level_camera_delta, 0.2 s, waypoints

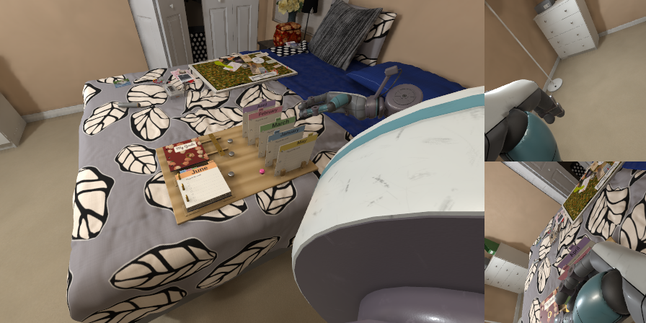R 200 363 587, -95 16 -27, -21 33 92, 10, tips 21 43 153, 33 73 154, 9 74 154. L -712 223 -62, 0 100 0, 87 0 -50, 119, tips 22 14 152, 30 -130 154, 6 -130 154. Base. Head -60 45. Camera 1297, 0 71 71, 100 0 0

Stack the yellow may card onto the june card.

R565514510517494516500t500500499i500500500m500500500 L500500500500500500500 B500500500 E501500
